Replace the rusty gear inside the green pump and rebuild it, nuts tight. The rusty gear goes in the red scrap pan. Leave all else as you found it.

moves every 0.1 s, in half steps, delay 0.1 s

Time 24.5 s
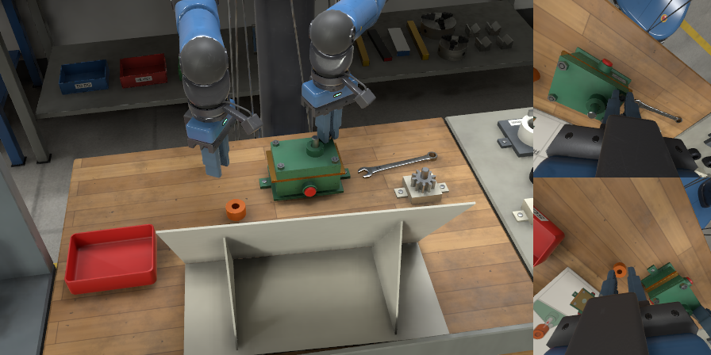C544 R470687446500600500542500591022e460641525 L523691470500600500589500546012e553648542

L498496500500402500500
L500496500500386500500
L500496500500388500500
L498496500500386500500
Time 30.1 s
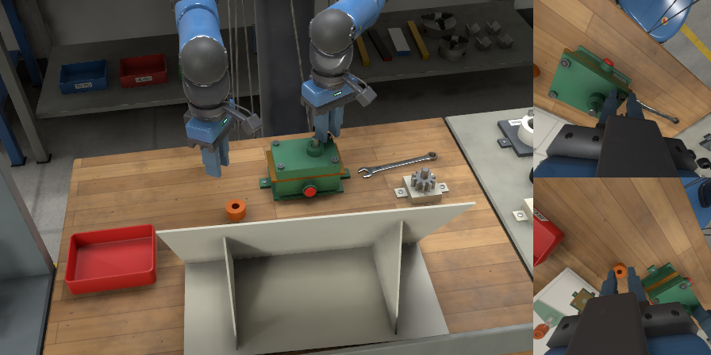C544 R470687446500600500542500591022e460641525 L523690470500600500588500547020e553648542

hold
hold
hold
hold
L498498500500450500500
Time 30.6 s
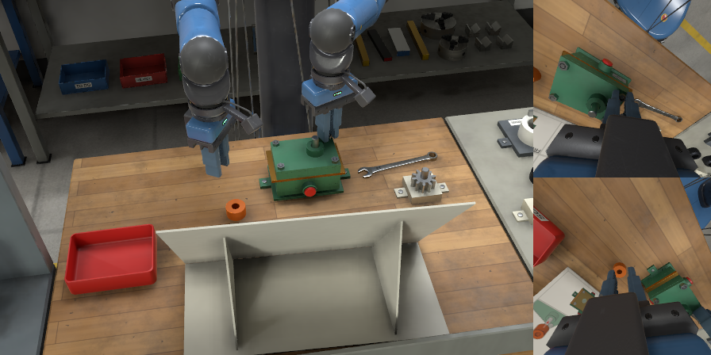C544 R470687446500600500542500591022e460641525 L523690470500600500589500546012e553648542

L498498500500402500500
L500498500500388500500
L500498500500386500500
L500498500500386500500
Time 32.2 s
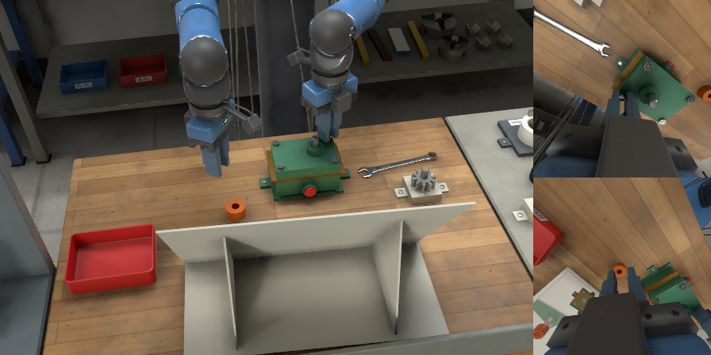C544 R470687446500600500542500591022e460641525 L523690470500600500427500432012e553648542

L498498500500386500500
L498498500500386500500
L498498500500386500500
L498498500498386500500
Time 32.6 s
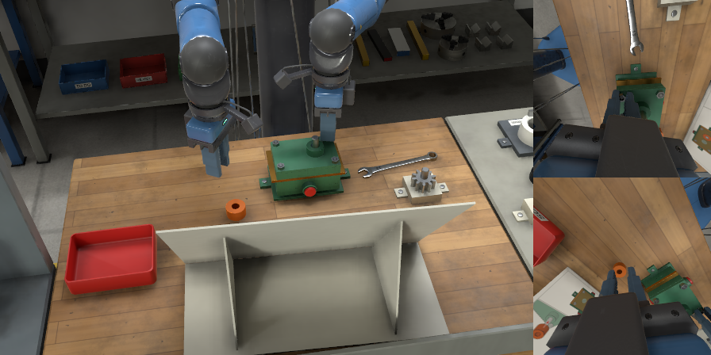C544 R470687446500600500542500591022e460641525 L523690470500600500494500400012e553648542

L498498500498386500500
L498498500500386500500
L498498500500394500510
L498498500498434500508
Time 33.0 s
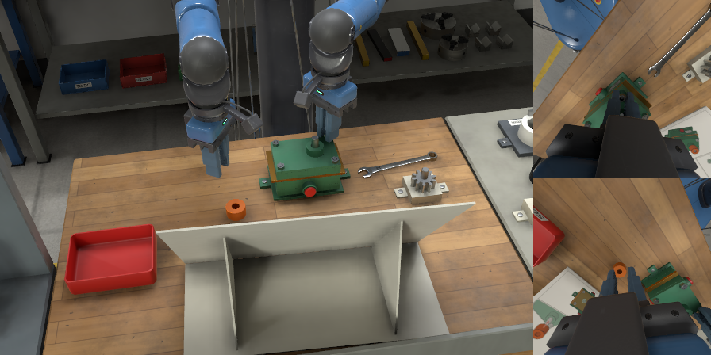C544 R470687446500600500542500591022e460641525 L523690470500600500572500431012e553648542

hold
L498498500500496500500
hold
hold
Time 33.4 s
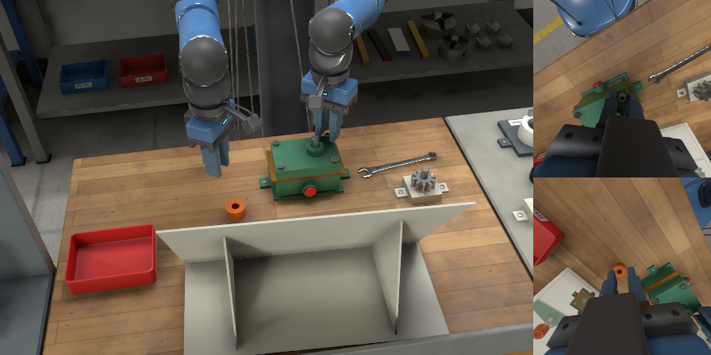C544 R470687446500600500542500591022e460641525 L523690470500600500585500447020e553648542

L500500502500510500500
L502500502500550500500
L502500500500592500500
L500500500500610500500
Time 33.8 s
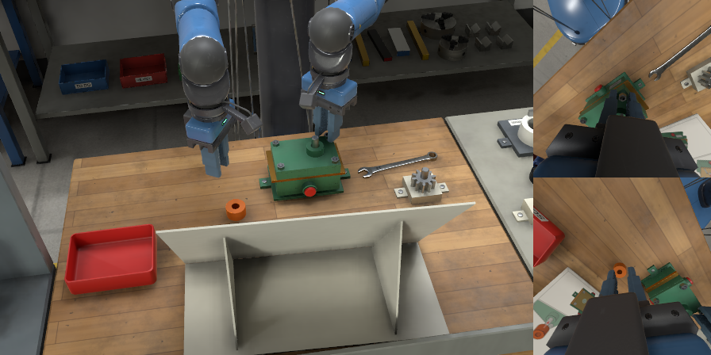C544 R470687446500600500542500591022e460641525 L523690470500600500567500426020e553648542

L500500500500612500500
L500500500500614500500
L500500500500614500500
L500500502500614500500
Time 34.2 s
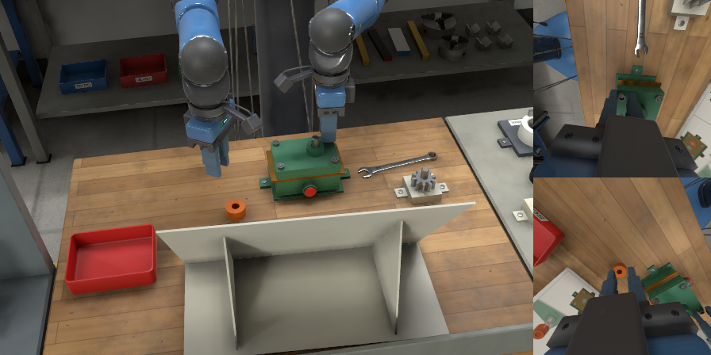C544 R470687446500600500542500591022e460641525 L523690470500600500477500403020e553648542

L500498502500614500500
L500498500500614500500
L500500500502614500500
L500500500502614500500
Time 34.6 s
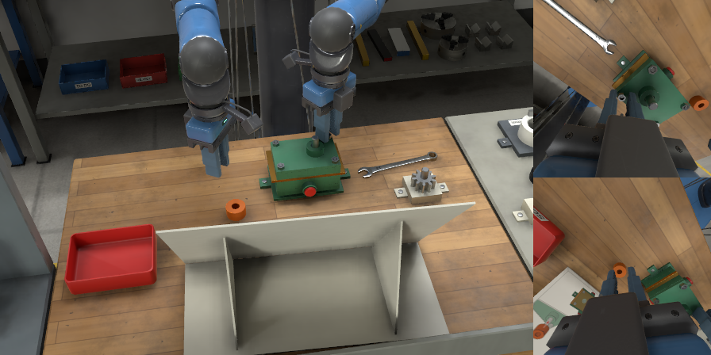C544 R470687446500600500542500591022e460641525 L523690470500600500411500455020e553648542

L500500500500614500500
L500500500500614500500
L500498500500614500500
L500498500500614500500
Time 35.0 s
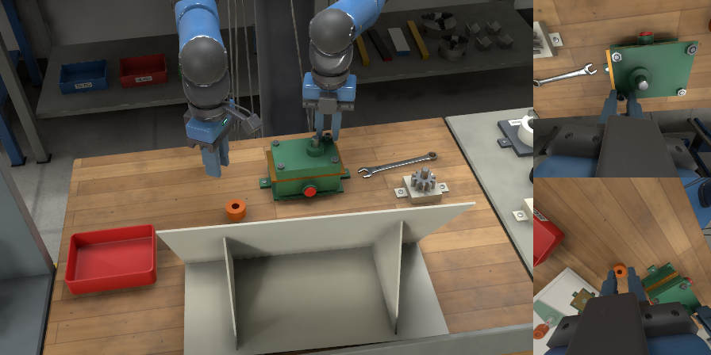C544 R470687446500600500542500591022e460641525 L523690470500600500404500529020e553648542

L500500502500614500500
L500500502500614500500
L500498500500614500500
L500498500500614500500
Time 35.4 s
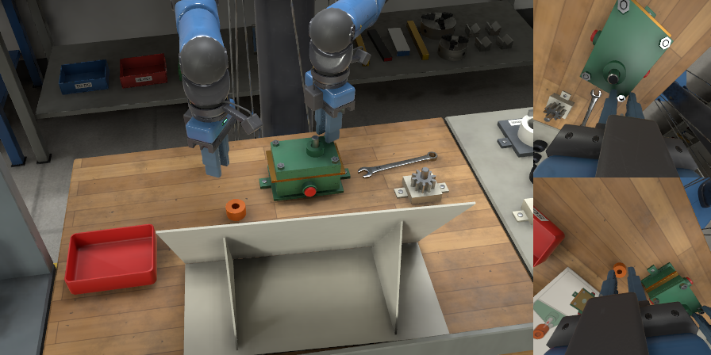C544 R470687446500600500542500591022e460641525 L523690470500600500471500596020e553648542

L500500500500614500500
L500500500500614500500
L500500500500614500500
L500500500500614500500
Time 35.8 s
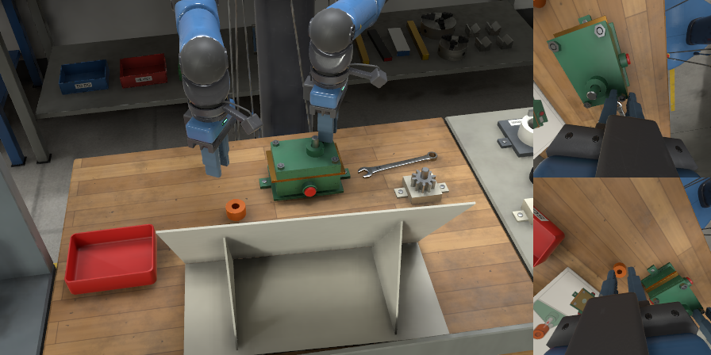C544 R470687446500600500542500591022e460641525 L523690470500600500555500584020e553648542

L500500500500606500480
L500498500498566500500
L500498502498522500500
L500500502500504500500
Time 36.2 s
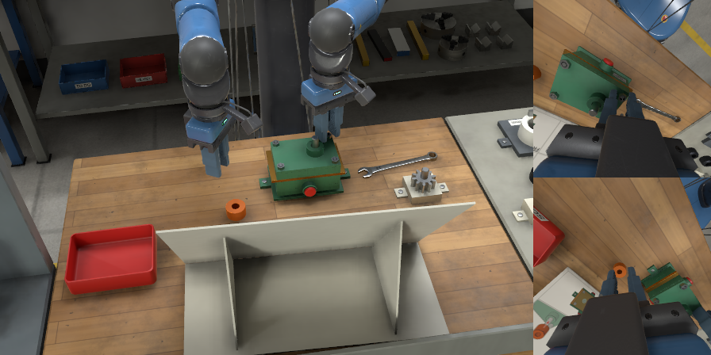C544 R470687446500600500542500591022e460641525 L523690470500600500589500546013e553648542

hold
hold
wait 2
L500500500500452500500
L500500500500406500500
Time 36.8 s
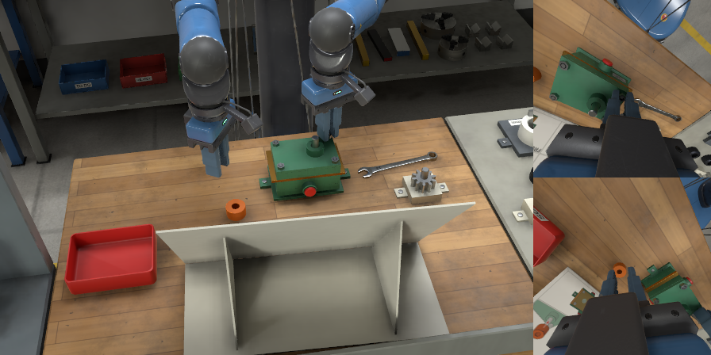C544 R470687446500600500542500591022e460641525 L523690470500600500589500546012e553648542

L500500500500390500500
L500500500500388500500
L500500500500390500500
L500500500500390500500
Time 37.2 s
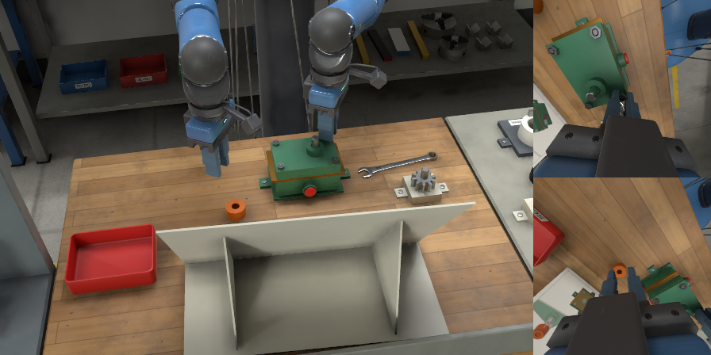C544 R470687446500600500542500591022e460641525 L523690470500600500521500598012e553648542

L500500500500390500500
L500500500500388500500
L500500500500388500500
L500500502500390500500
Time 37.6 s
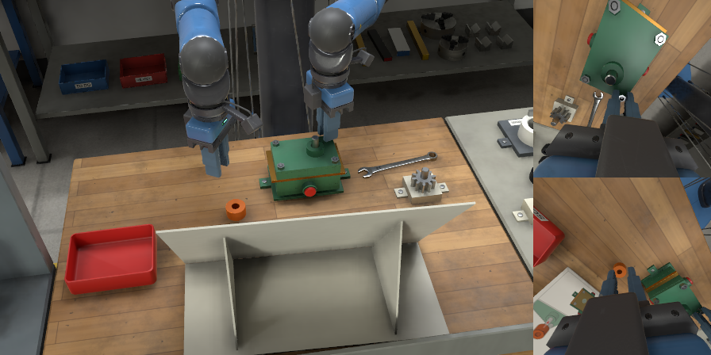C544 R470687446500600500542500591022e460641525 L523690470500600500449500586012e553647542

L500500502500390500500
L498500502500388500500
L498500502500388500500
L498500502500390502500
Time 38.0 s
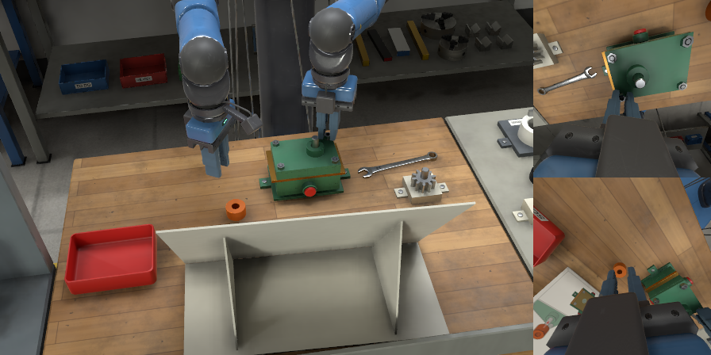C544 R470687446500600500542500591022e460641525 L523690470501600500400501508012e553648542

L498500502500390502500
L498500502500390500500
L498498502500390500500
L498498500500390500500
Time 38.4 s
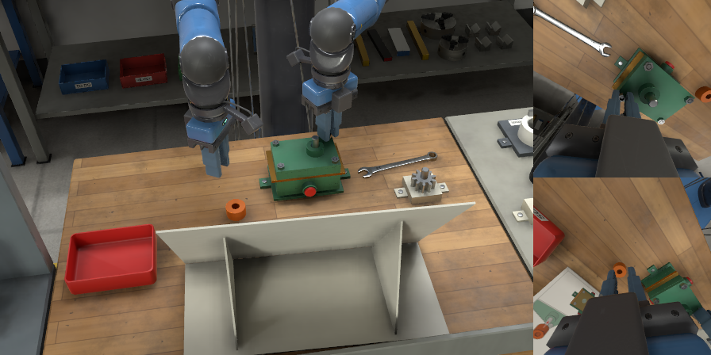C544 R470687446500600500542500591022e460641525 L523690470500600500428500431012e553648542

L498496500500388500500
L498494500500396500500
L498496500500436500500
hold
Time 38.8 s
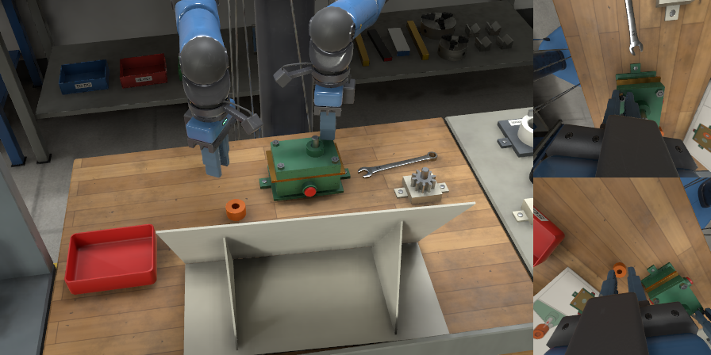C544 R470687446500600500542500591022e460641525 L523689470500600500497500400012e553647542

L500500500498496500500
hold
L500500502500500500500
hold
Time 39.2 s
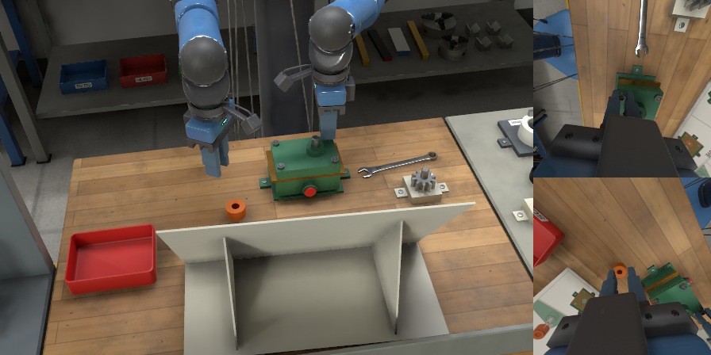C544 R470687446500600500542500591022e460641525 L523689470500600500501500400012e553648542

hold
L500488500
L502476498500502500500
R508500501 L507476493500508500500
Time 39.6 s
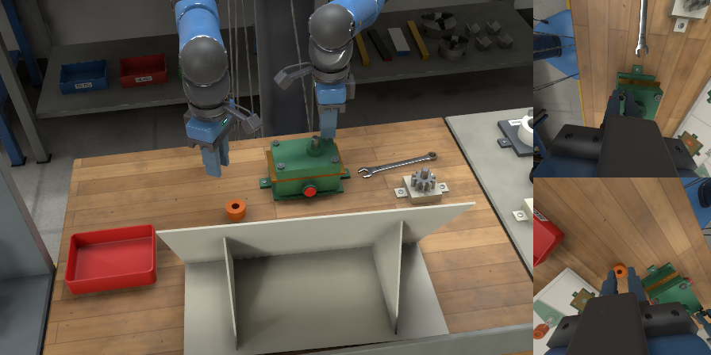C544 R470687446500600500542500591022e460641525 L523687470500600500501500400012e553648542

R521500504 L512482486500518500500
R541498507 L525498473500536500500
R560498511 L537514457500554500500
R576500511 L549526442500570500500
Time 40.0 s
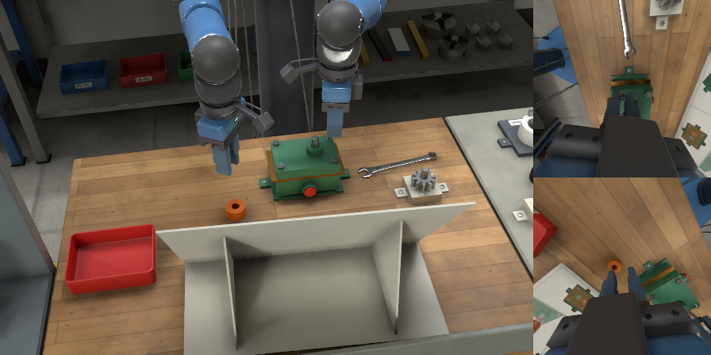C544 R478686448500600500542500591022e463641525 L528686464500600500474500403012e553646537

R586500512 L558534433500582500500
R580500513 L562538430500588500500
R568500510 L562540430498590500500
R545500507 L560540430498588500500
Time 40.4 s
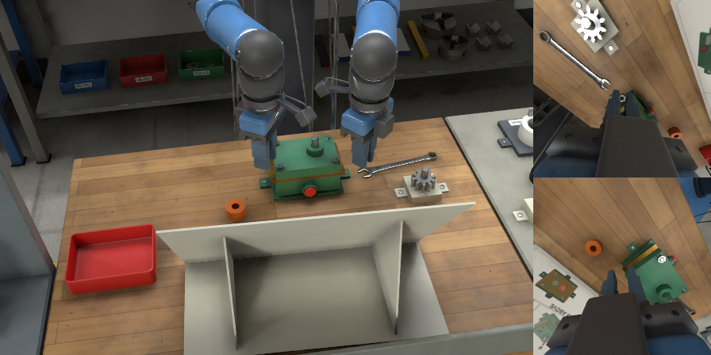C544 R495687450499600500542500591022e470639525 L541694448499600501421500439012e556642526

R527498505 L555538435498582498500
R512498503 L544532448498566498500
L534530462498548500500
L519534478498528500500
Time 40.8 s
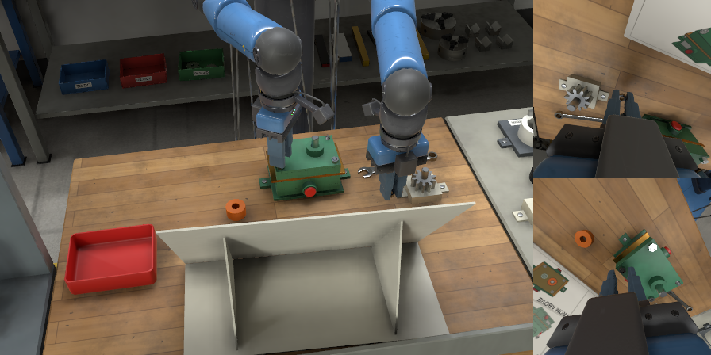C544 R499687450500600500542500591022e471639525 L551702436500600501401500486012e559636515

L507538493
L500530500500502500500
L498520500500502500500
L500510500
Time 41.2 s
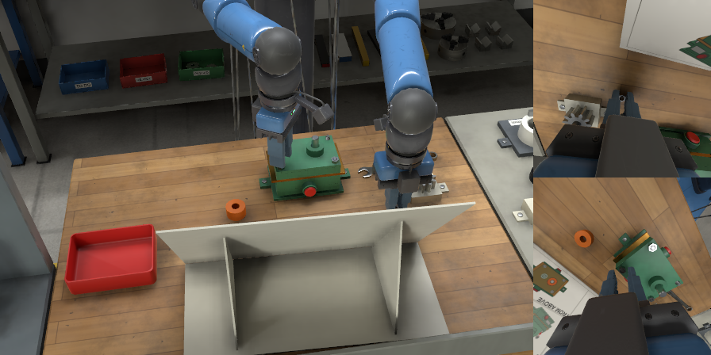C544 R499687451500600500542500591022e471639525 L552709435500600500400500491012e559634513

hold
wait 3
R500506500
R500514500
R500520500
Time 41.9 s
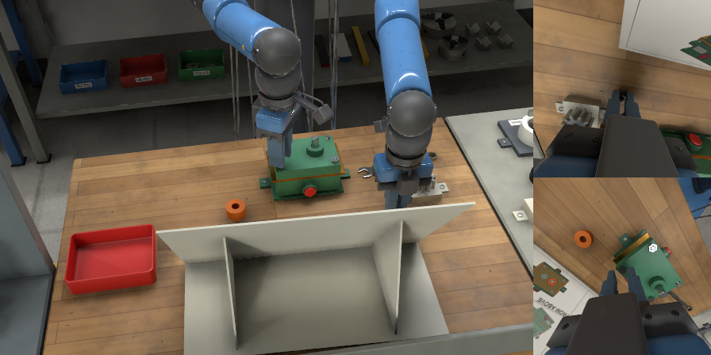C544 R499687450500600500542500591022e471639525 L552709435500600500400500491012e559635513

R500520500
R500514500
R500508502
hold
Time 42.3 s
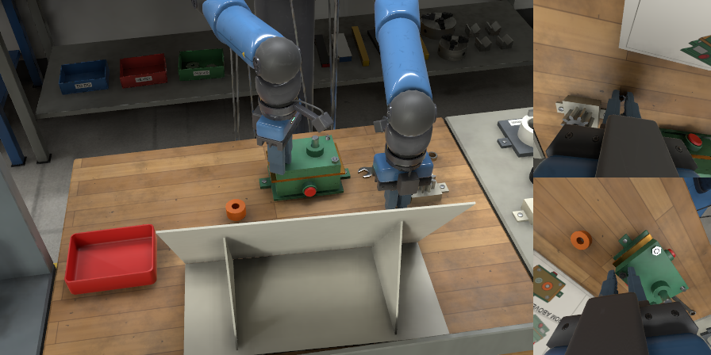C544 R499691450500600500542500591022e471639525 L552709435500600500400500491012e559635513

hold
R500500500500500500478 L500500500500500500510
hold
hold
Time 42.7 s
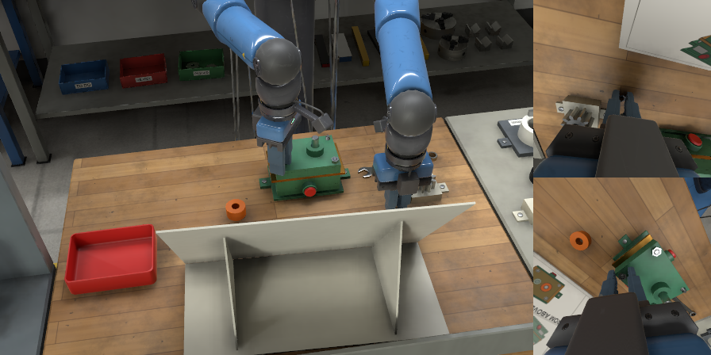C544 R499692451500600500542500591022e471639525 L552709435500600500400500491020e559635513

hold
hold
hold
hold
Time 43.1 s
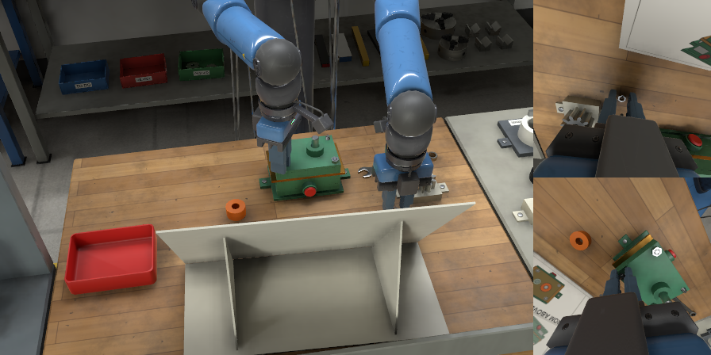C544 R499692451500600500542500591012e471639525 L552709435500600500400500491022e559635513

hold
hold
L500500502
R498498500
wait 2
R498498500500450500500 L498488500
R498498500500400500500 L498474500500502500500
R498498500500386500500 L500466504500516500500
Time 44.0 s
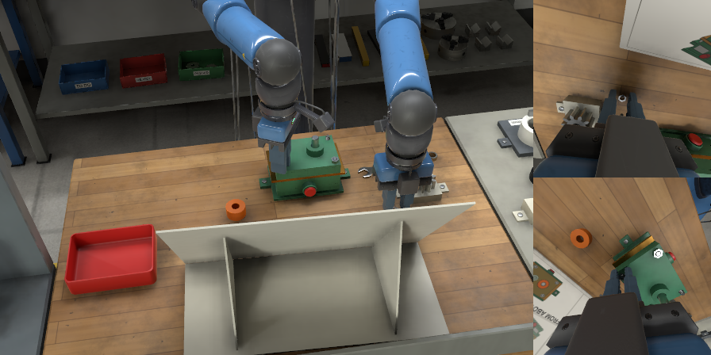C544 R499692451500600500517500599012e471639525 L552708435500600500400500491022e559635514

R498498500500386500500 L501464508500534500500
R498498500500384500500 L499468512500560500500
R498498500500384500500 L500476518500582500500
R498498500500384500500 L500482520500592500500
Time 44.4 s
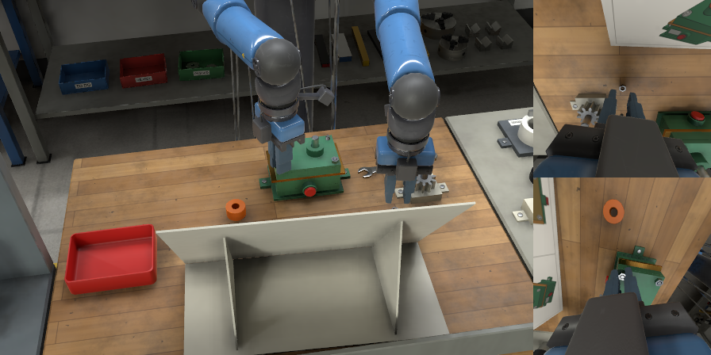C544 R499692451500600500443500582012e471640525 L552701437500600500402500518022e559637516

R498498500500384502500 L502484520500594500500
R498498500500384502500 L503484522500594498500
R498498500500384500500 L500482520500594498500
R498498500500384500500 L500482520502596500500
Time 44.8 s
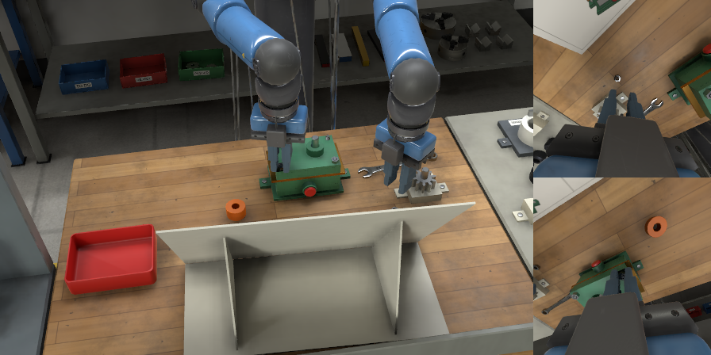C544 R499692451500600500400500508012e471639525 L553697441500600500437500578022e559640521

R498498500500384500500 L500482520502596500500
R498498500500384500500 L500482520500596500500
R498498500500384500500 L500482520500596500500
R498498500498384500500 L502482520500594500500
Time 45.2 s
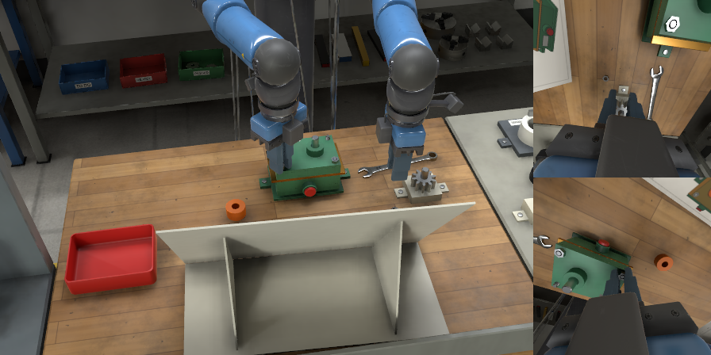C544 R499692451500600500431500428012e471639525 L553693446500600500506500600022e560642525

R498498500498384500500 L502484520500594500500
R498498500500384502500 L500482520500596500500
R498498500500384502500 L500482520500596500500
R498498500500384500500 L500484520500590500500
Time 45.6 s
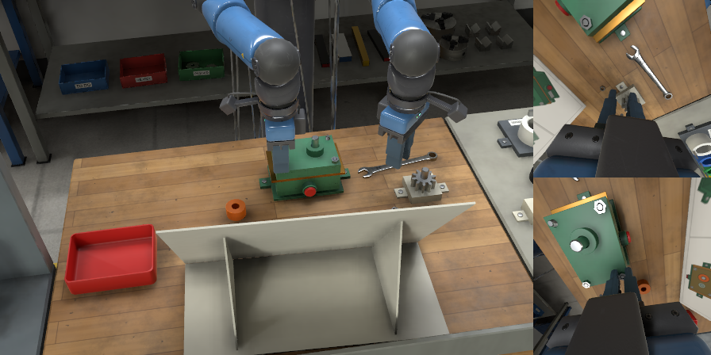C544 R499692451500600500512500401012e471639525 L554689450500600500571500571022e560643529

R498498500500384500500 L500484518500582500500
R498498500500384500500 L502488514500562500500
R498498500500384500500 L501494508500540500500
R498498500500384500500 L498496504500518500500
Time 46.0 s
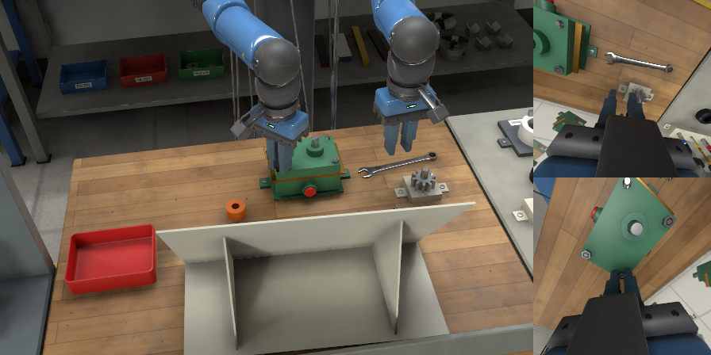C544 R499691451500600500590500457012e471639525 L554686454500600499599500515022e560645532

R498498500500392500510 L498498500
R498498500500432500508
hold
hold
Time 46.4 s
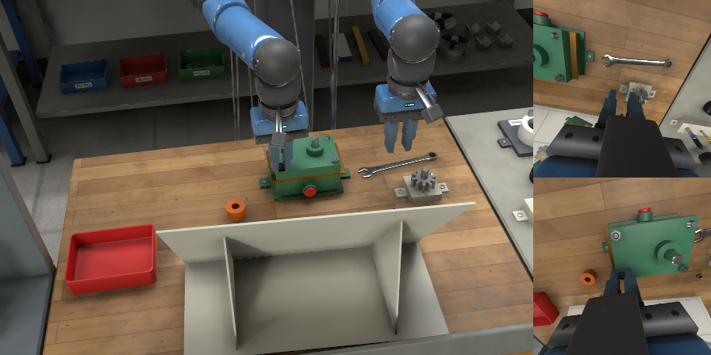C544 R499691451500600500599500517016e471639525 L554686454500600500599500510022e560645532

R500498500500508500500
R502498500500548500500
R502500500500592500500
R500500502500612500500
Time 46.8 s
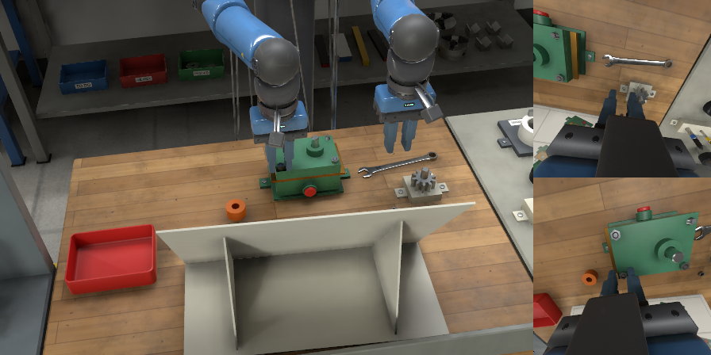C544 R499691450500600500600500493020e471639525 L554686454500600500599500510022e560645532

R500500502500614500500
R500500500500614500500
R500500500500614500500
R500498500500614500500
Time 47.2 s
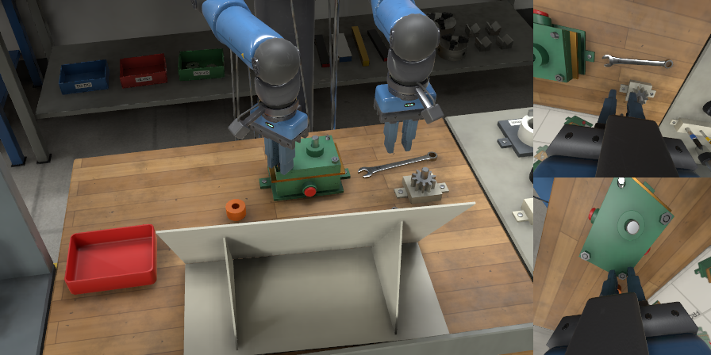C544 R499691450500600500559500419020e471639525 L554686454500600500599500510022e560645532

R500498500500614500500
R500500500500614500500
R500500502500614500500
R498500502500614500500
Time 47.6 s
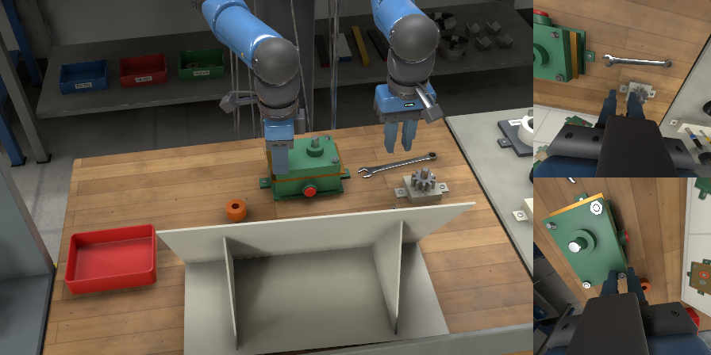C544 R499691450500600500487500401020e471639525 L554686454500600500599500510022e560645532

R498500500500614500500
R500500500500614500500
R500498500500614500500
R500498500500614500500
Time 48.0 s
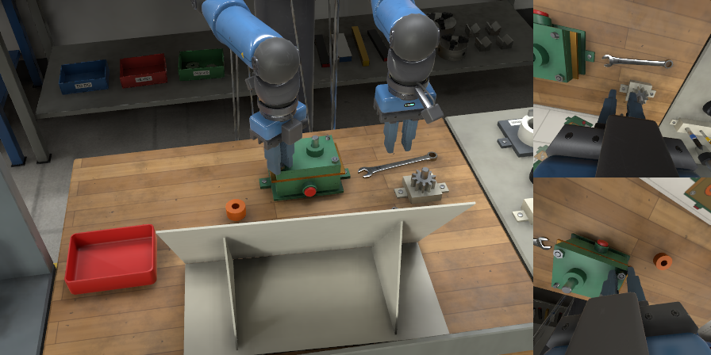C544 R499691450500600499410500456020e471640525 L554686454500600500599500510022e560645532

R500500500500614500500
R500500502502614500500
R500500500500614500500
R500498500500614500500
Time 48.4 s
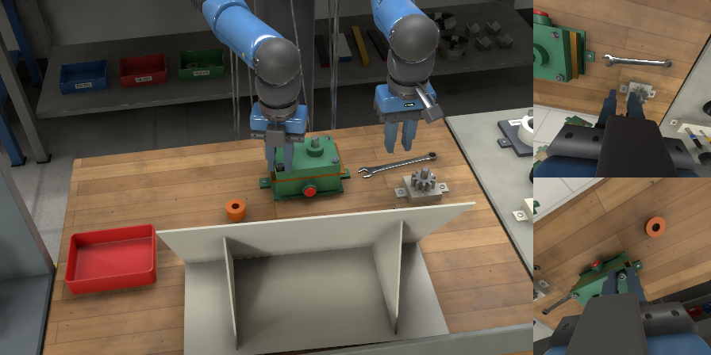C544 R499691450500600500408500540020e471639525 L554686454500600500599500510022e560645532

R500498502500614500500
R500498500500614500500
R500500500500614500500
R500500500498614500500
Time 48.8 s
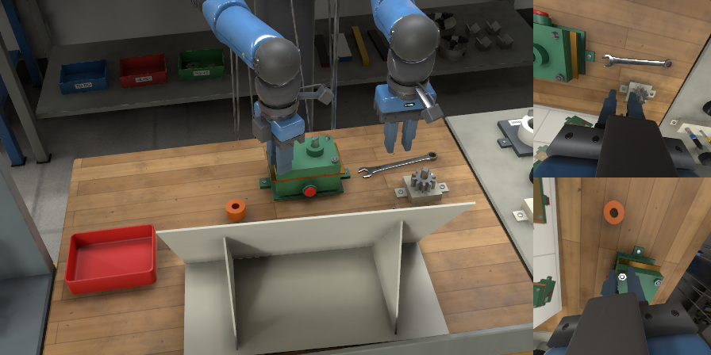C544 R499691451500600501462499592020e471639525 L554686454500600500599500510022e560645532

R500500500498606500480
R500500502500566500500
hold
R500498500
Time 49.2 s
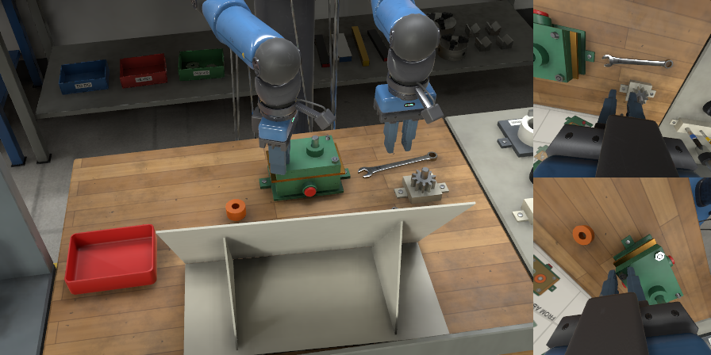C544 R499691451500600500533500594020e471639525 L554686454500600500599500510022e560645532

R500498500500500500500
hold
hold
hold
R500498500500452500500
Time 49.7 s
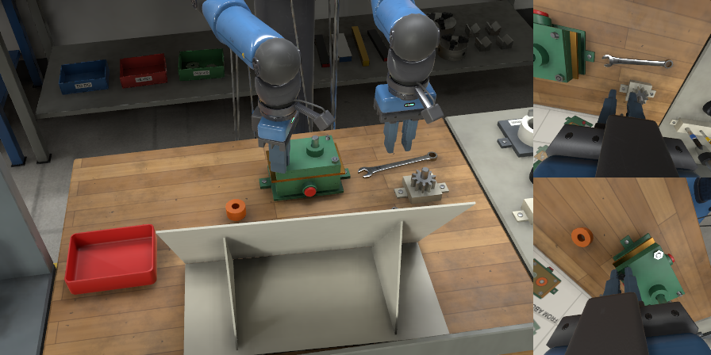C544 R499691451500600500533500594012e471639525 L554686454500600500599500510022e560645532

R500498500500402500500
R500498500500386500500
R500498500500386498500
R500498500500386498500
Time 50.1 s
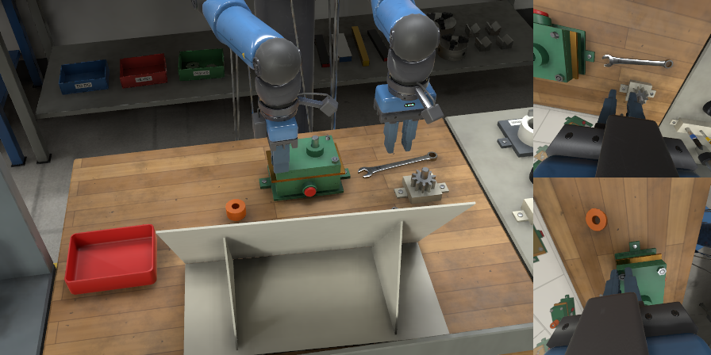C544 R499691450499600500466500594012e471639525 L554686454500600500599500510022e560645532

R500498500500386500500
R500498500500386500500
R500498502500386500500
R500498502500386500500
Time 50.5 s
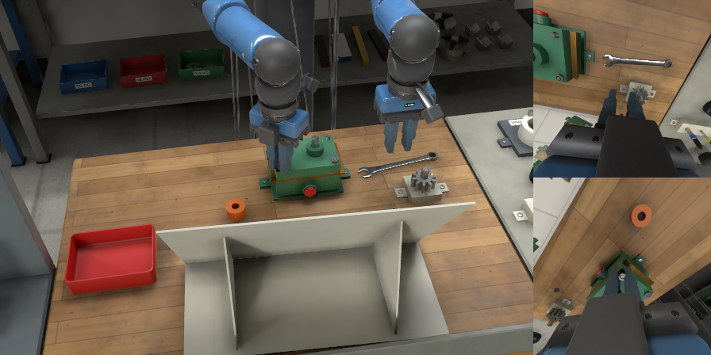C544 R499691450500600500406500534012e471639525 L554686454500600500599500511022e560645532

R498498502500386500500
R498498502500386500500
R498498502500388500500
R498498502500386500500
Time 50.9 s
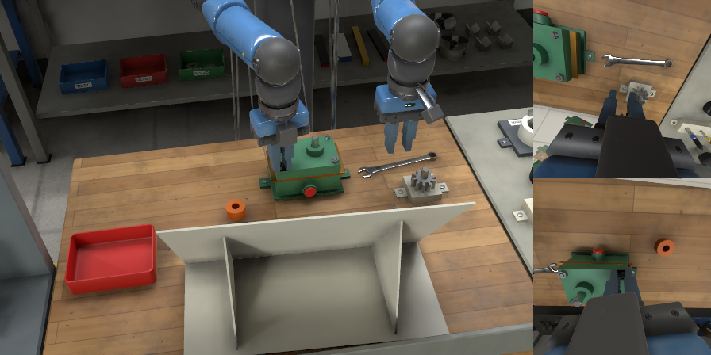C544 R499691450500600500409500459012e471639525 L554686454500600500599500511022e560645532

R498498500500386500500
R496498500500386500500
R496498500500386500500
R496498500498386502500
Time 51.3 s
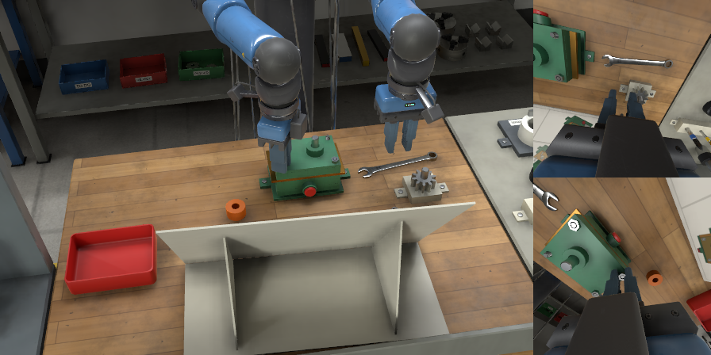C544 R499691451501600500483500401012e471639525 L554686454500600500599500511022e560645532

R496498500498386500500
R496498498500386500500
R496498498500386500500
R496498498498388500500
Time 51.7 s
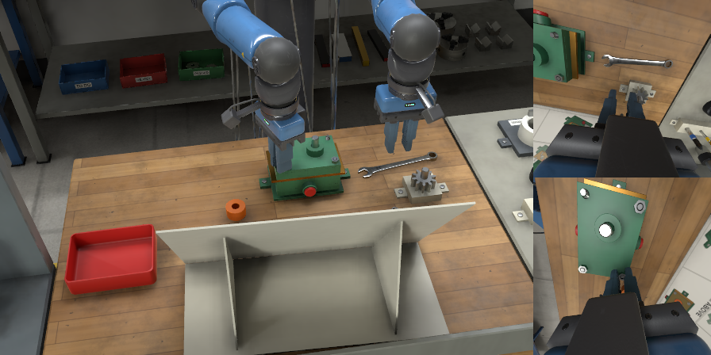C544 R499691451501600500565500424012e471639525 L554686454500600499599500510022e560645532

R498498498498388500500
R498498498498386500500
R498498498498394500510
R498498498498434500508
